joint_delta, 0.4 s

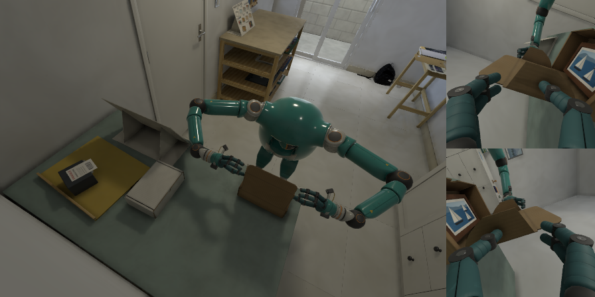R joints 99 87 -70 100 19 51 91, 540 -119 1040, 6 99 11, 26 -12 96, 63, tips 0 -40 145, 12 41 147, -12 41 147. L joints 97 92 -69 103 22 50 89, 537 144 1041, 12 -99 11, -26 -14 -96, 63, tips 0 40 145, 12 -40 146, -12 -41 147. Torso joints 325. Base. Camera 1077 12 1794, -61 -25 -75, -46 88 7

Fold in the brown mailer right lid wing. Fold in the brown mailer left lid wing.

R557484421470523509749501t500499501i500500500m500500500 L554484427474517503748501t500501500i500500500m500500501 B500500500
